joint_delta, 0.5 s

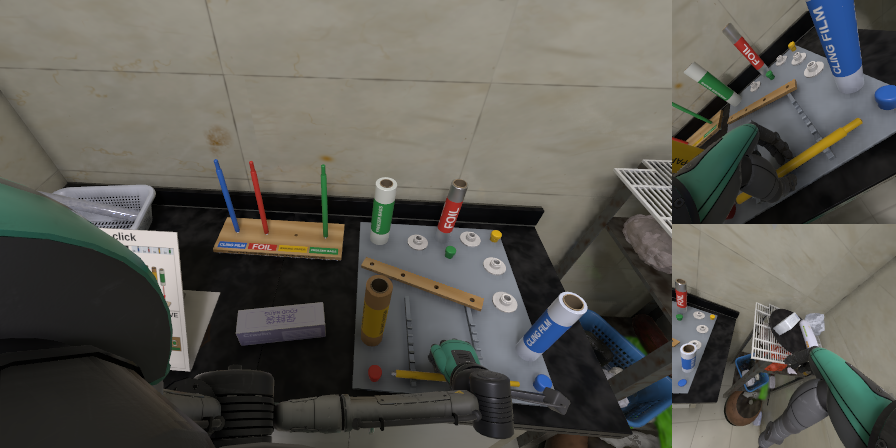R joints 2 105 12 110 94 -64 25, 452 -389 1299, 0 0 -100, 100 0 0, 96, tips 15 -12 123, 21 106 124, 4 106 125, -13 107 122, -28 104 102. L joints 14 0 -56 77 -25 -80 85, 394 -27 828, 0 0 -100, -89 -45 0, 21, tips 15 -29 125, 24 -65 126, 7 -65 125, -10 -40 66, -22 -39 60. Torso joints 434. Base. Head 31 45. Camera 71 42 1496, 60 37 -71, 52 -85 0

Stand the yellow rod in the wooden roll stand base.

R501499499500500499500500 L500498499496499502502479t500490500i500505500m500504500r500500500l500500500 B500500500
